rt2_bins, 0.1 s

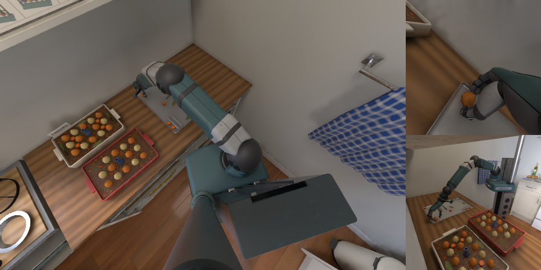R 679 406 30, 5 5 -100, 86 51 6, 44, tips 15 17 125, 21 76 126, 4 76 125. Base. Camera -6 159 790, 35 -9 -93, -25 -97 0

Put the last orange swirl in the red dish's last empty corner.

0 128 128 125 128 128 128 164 128 128 128 128 127 128 128 127 128 128 128 128
